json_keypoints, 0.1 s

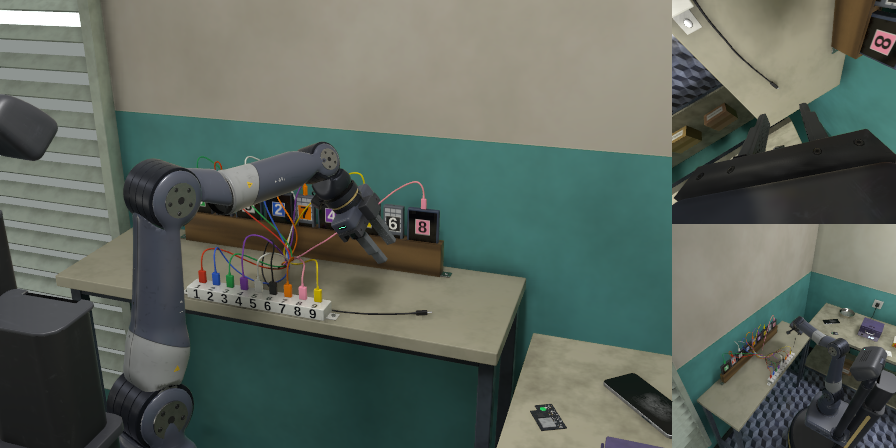R 491 -279 1001, 26 -51 -82, 94 -4 33, 46. Base. Camera -868 -686 1639, 87 32 -38, 34 -94 -2
{"arm": {"points": [458.7, -218.0, 1099.5, 459.6, -278.0, 990.4, 521.5, -280.5, 1012.1]}, "base": [0.0, 0.0, 0.000]}

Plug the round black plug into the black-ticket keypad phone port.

{"arm": {"points": [464.4, -229.6, 1077.1, 462.3, -299.6, 974.3, 525.7, -294.7, 990.7]}, "base": [-0.1, 0.0, 0.000]}
